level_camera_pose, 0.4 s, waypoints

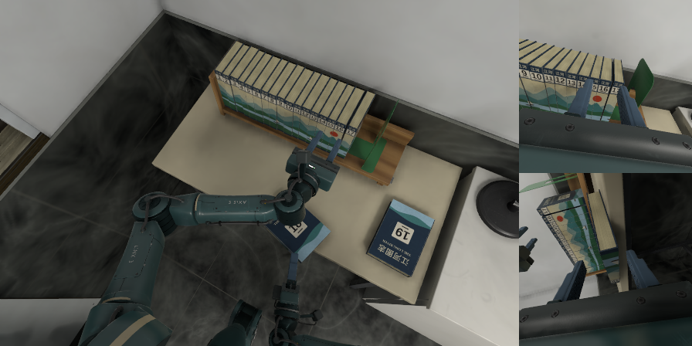R 39 914 99, 17 9 98, -2 100 -9, 62. L 123 667 353, 48 19 86, 87 1 -49, 38. Base. Camera 1695, -6 92 38, 100 7 0
R510728275517509598498600491062 L531667338548519586587501451038 B500500500

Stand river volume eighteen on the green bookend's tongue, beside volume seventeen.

R511728283517510598498600490062
